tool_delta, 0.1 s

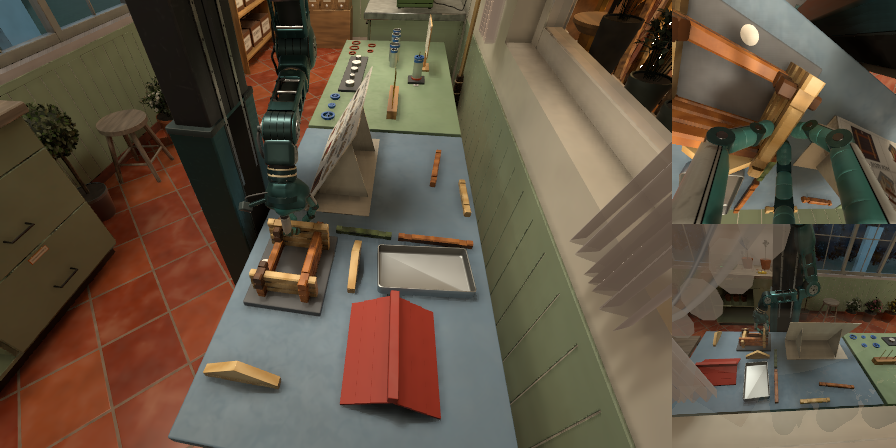R -108 567 567, 9 97 22, 18 -24 96, 21, tips 0 -22 152, 14 8 152, -15 9 152. Base. Camera 666, -2 71 70, 100 3 0

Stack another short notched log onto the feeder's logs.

R501500500500500500485t500507498i499496499m500497499 B500500500
